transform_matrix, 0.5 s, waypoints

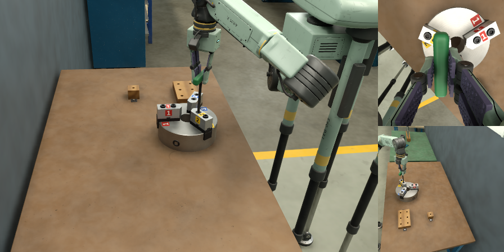R 522 41 1060, 0 0 -100, 83 -55 0, 17. Base. Camera 745 1013 1544, -16 -82 -55, -99 16 5
matrix: 0.555 0.832 -0.002 0.522 0.832 -0.554 0.002 0.041 0.001 -0.002 -1.000 1.060; gripper: 0.017
base: 0.000 0.000 0.000

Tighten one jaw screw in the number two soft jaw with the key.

matrix: 0.975 -0.221 0.002 0.521 -0.221 -0.975 0.001 0.043 0.001 -0.001 -1.000 1.059; gripper: 0.000
